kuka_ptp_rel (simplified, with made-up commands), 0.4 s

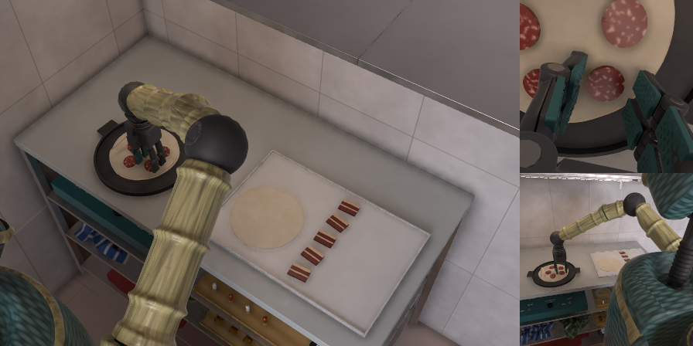R joints 116 -8 54 82 -53 -59 69, 706 267 46, -1 0 -100, 2 -100 0, 46. Torso joints 553. Camera -16 -600 1340, 51 35 -78, 55 -83 -1

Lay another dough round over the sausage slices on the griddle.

PTP_REL {A1 2.65, A2 6.92, A3 -0.78, A4 6.11, A5 -0.99, A6 0.22, A7 -1.72}
GRIP(22.4)
SET_torso({t1 -1.3})
